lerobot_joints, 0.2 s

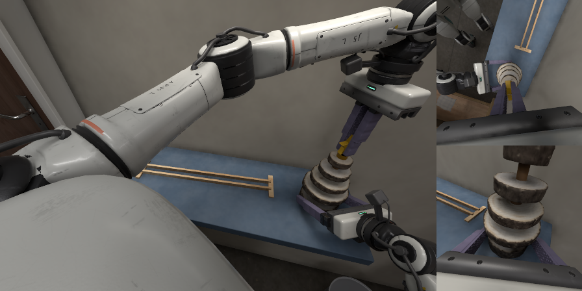R joints 34 5 -41 79 -133 48 -26, 584 118 21, 44 72 -53, 86 -52 0, 109. L joints 99 14 -83 55 -88 103 -164, 583 118 222, 0 -1 -100, 43 90 -1, 12. Torso joints 387. Base. Head 49 40. Camera 126 64 515, 51 58 -64, 75 -66 0
{"right_j1.pos": 34.3, "right_j2.pos": 4.5, "right_j3.pos": -41.0, "right_j4.pos": 78.5, "right_j5.pos": -132.8, "right_j6.pos": 47.9, "right_j7.pos": -25.6, "right_grip.pos": 85, "left_j1.pos": 99.3, "left_j2.pos": 14.1, "left_j3.pos": -82.8, "left_j4.pos": 54.6, "left_j5.pos": -87.7, "left_j6.pos": 102.7, "left_j7.pos": -164.3, "left_grip.pos": 9, "t1.pos": 386.7, "forward.pos": 0.0, "left.pos": 0.0, "turn_left.pos": 0.0, "pan.pos": 48.8, "tilt.pos": 40.0}

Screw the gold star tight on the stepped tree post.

{"right_j1.pos": 34.2, "right_j2.pos": 4.6, "right_j3.pos": -41.1, "right_j4.pos": 78.7, "right_j5.pos": -132.9, "right_j6.pos": 47.9, "right_j7.pos": -25.6, "right_grip.pos": 78, "left_j1.pos": 99.4, "left_j2.pos": 14.2, "left_j3.pos": -83.1, "left_j4.pos": 55.2, "left_j5.pos": -87.9, "left_j6.pos": 102.6, "left_j7.pos": -152.4, "left_grip.pos": 40, "t1.pos": 386.7, "forward.pos": -0.1, "left.pos": 0.0, "turn_left.pos": 0.0, "pan.pos": 48.7, "tilt.pos": 40.0}
